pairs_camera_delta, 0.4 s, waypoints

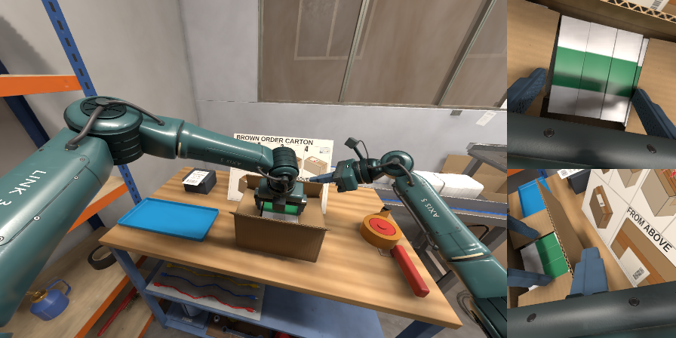R 195 37 544, -74 22 63, 51 -44 74, 0. L 78 120 520, 8 62 78, 98 10 -18, 110. Base. Head 8 30. Camera 506, 0 -87 -50

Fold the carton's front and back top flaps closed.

R: position x=-8 y=+38 z=-17 rotation rx=-2.1 ry=-3.1 rz=-6.0 | L: position x=+0 y=+2 z=+1 rotation rx=-0.1 ry=+0.0 rz=+0.0 | base forward=+0 left=+0 turn_left=+0.0 | head pan=-0.1 tilt=+0.0
